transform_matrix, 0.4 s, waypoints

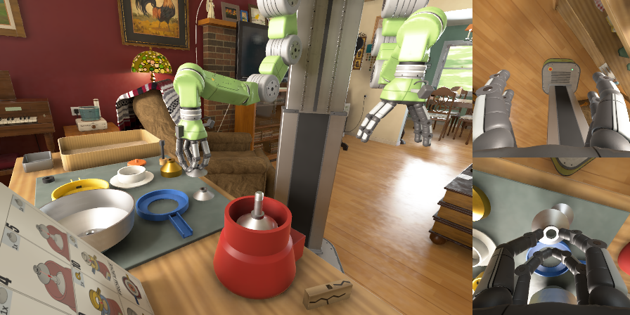R 360 -426 114, -1 0 -100, 51 86 -1, 20, tips 18 -18 146, 18 18 146, -18 6 146, -18 -4 146. L 369 123 246, 0 0 -100, 0 -100 0, 126, tips 18 74 147, 18 -74 147, -18 -74 147, -18 74 147. Base. Camera 1024 -211 395, -93 -11 -34, -13 99 4
right matrix: -0.861 0.508 -0.009 0.360 0.508 0.861 -0.004 -0.426 0.006 -0.008 -1.000 0.114; gripper: 0.020; thumb: 0.018 -0.018 0.146; index: 0.018 0.018 0.146; middle: -0.018 0.006 0.146; ring: -0.018 -0.004 0.146
left matrix: 1.000 0.000 0.001 0.369 0.000 -1.000 0.000 0.123 0.001 0.000 -1.000 0.246; gripper: 0.126; thumb: 0.018 0.074 0.147; index: 0.018 -0.074 0.147; middle: -0.018 -0.074 0.147; ring: -0.018 0.074 0.147
base: 0.000 0.000 0.000

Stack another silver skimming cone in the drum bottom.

right matrix: -0.950 0.313 -0.004 0.465 0.313 0.950 0.002 -0.344 0.004 0.001 -1.000 0.173; gripper: 0.005; thumb: 0.019 -0.006 0.141; index: 0.018 0.000 0.139; middle: -0.018 -0.010 0.137; ring: -0.018 0.015 0.136
left matrix: 1.000 0.000 -0.001 0.369 0.000 -1.000 -0.001 0.123 -0.001 0.001 -1.000 0.245
